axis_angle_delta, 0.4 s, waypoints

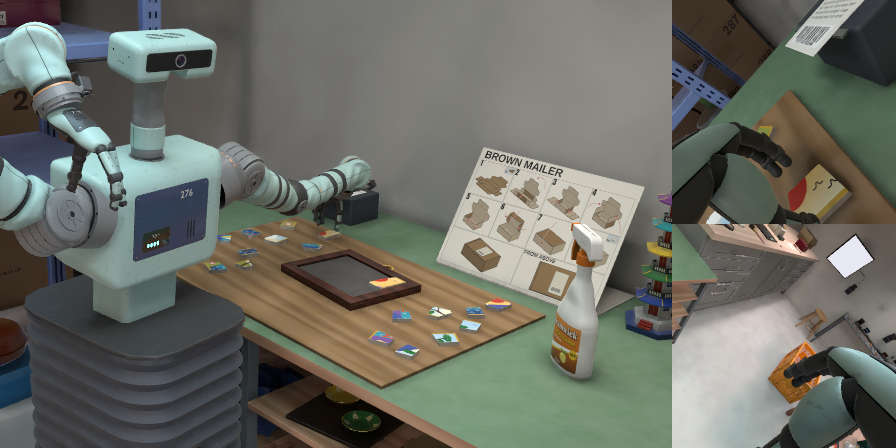R 362 -391 506, 0 0 -100, 100 0 0, 81, tips 13 -10 103, 18 89 104, 3 90 105. L -146 814 49, 0 0 -100, 100 -9 0, 47, tips 13 -9 104, 18 -69 105, 3 -69 105. Base. Camera 1323 -1141 874, -56 76 -32, 79 61 5

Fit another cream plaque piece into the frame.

right rotation: 0.91 0.42 0.03 0.1
left position: 0.1 0.1 -1.7; rotation: -0.94 0.29 0.20 0.1; gripper: 4.8; thumb: 0.0 0.0 0.0; index: 0.0 -0.1 0.0; middle: 0.0 0.0 0.0
base: 0.0 0.0 0.0
